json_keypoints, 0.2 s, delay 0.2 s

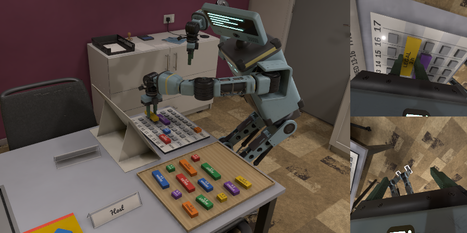R 335 -332 229, 0 1 -100, -35 -94 -1, 110. L 637 44 56, -1 0 -100, -91 -40 0, 30. Base. Camera 839 1611 945, -18 -85 -50, -98 19 4
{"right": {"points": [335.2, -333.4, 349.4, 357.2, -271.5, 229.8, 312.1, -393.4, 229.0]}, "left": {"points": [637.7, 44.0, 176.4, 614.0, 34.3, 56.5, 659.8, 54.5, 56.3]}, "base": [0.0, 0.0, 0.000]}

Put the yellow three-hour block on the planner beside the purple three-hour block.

{"right": {"points": [335.0, -333.6, 349.4, 357.0, -271.6, 229.8, 311.9, -393.6, 229.0]}, "left": {"points": [636.9, 45.4, 167.4, 618.0, 37.5, 47.4, 654.5, 54.0, 47.3]}, "base": [0.0, 0.2, 0.000]}
